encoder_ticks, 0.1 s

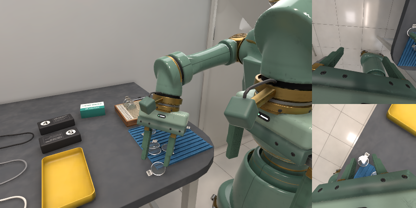R joints 96 -3 -68 68 94 -106 -134, 633 91 48, 28 21 -94, 78 -62 9, 46. L joints 133 54 -101 103 145 -117 88, 532 282 136, 0 0 -100, 0 -100 0, 110. Torso joints 155. Camera 752 435 358, -30 -86 -42, -94 33 -1
3140,2014,1271,2826,3114,840,527,46,3558,2664,895,3225,3699,717,3048,110,155

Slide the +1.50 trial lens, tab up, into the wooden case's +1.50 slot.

3127,2017,1273,2830,3112,848,471,46,3558,2664,895,3225,3699,716,3048,110,155
